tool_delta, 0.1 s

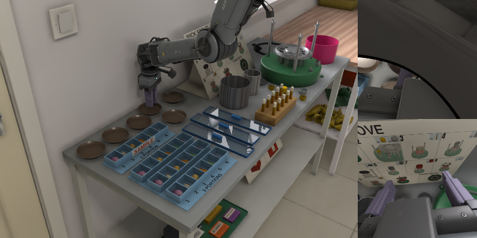R 253 483 1504, -34 87 35, 53 -12 84, 94. L -109 708 1245, 0 100 0, 38 0 92, 21. Base. Camera 739, 0 53 84, 100 0 0

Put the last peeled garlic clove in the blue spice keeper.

R500500500 L500499502 B500500500
